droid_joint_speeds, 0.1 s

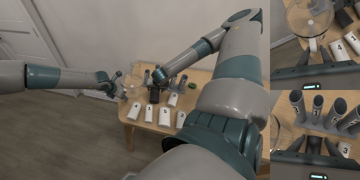R joints -32 114 1 138 46 -69 127, 442 -529 38, 33 -42 -85, -78 -63 0, 86. L joints 105 -10 -116 92 -93 35 35, 523 -295 51, 14 -48 -87, -96 -29 0, 43. Torso joints 622. Camera 119 -58 552, 56 -47 -68, -64 -77 0

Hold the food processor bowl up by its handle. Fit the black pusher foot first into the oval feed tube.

[-0.09, 0.00, 0.04, -0.07, 0.00, 0.05, -0.01, 0.33, -0.07, -0.04, -0.03, -0.09, -0.01, -0.02, -0.04, 0.66, 0.000]
